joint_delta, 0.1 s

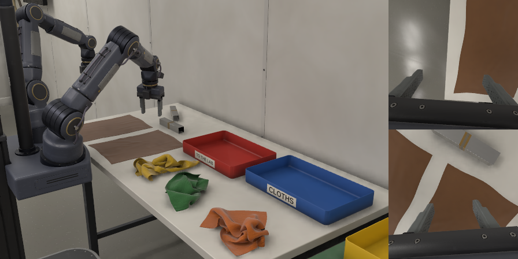R joints -19 50 13 79 -27 59 8, 520 29 916, 5 11 -99, 57 -82 -6, 70. L joints 21 13 -2 98 -20 63 -15, 397 414 966, 0 0 -100, 0 -100 0, 110. Torso joints 482. Base. Camera -380 -1702 1504, 51 79 -33, 84 -55 -2

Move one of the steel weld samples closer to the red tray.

R525524524466490500403500 B500500500
